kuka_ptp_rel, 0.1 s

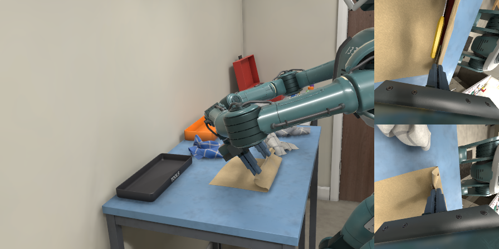R joints 68 22 -83 84 101 -103 -27, 367 -76 46, -58 1 -82, -82 0 58, 2. L joints 74 22 -91 83 106 -98 -28, 369 72 46, -57 0 -82, -82 1 57, 2. Torso joints 373. Base. Camera 142 1076 499, 39 -88 -28, -92 -39 -7

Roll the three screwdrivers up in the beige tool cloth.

R: PTP_REL {A1 0.11, A2 -0.84, A3 -0.14, A4 -1.97, A5 0.13, A6 -0.68, A7 -0.86}
R: GRIP(0.0)
L: PTP_REL {A1 -0.01, A2 -0.65, A3 0.04, A4 -1.49, A5 0.40, A6 -0.73, A7 -0.56}
L: GRIP(5.4)
